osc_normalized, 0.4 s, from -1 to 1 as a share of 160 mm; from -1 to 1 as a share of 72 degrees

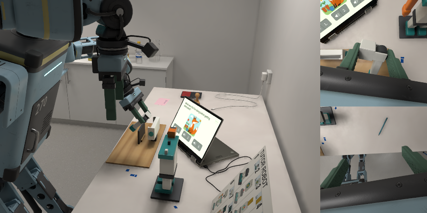R 409 -346 491, 0 0 -100, 0 -100 0, 110. L 439 189 213, 57 -10 -82, -36 -92 -14, 53. Base. Camera 520 -991 757, -1 92 -39, 100 2 1

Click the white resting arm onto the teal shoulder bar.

[0.000, 0.000, 0.000, 0.000, 0.000, 0.000, -1.00, 0.146, -0.587, 0.235, -0.083, -0.196, 0.052, 0.21, 0.000, 0.000, 0.000]
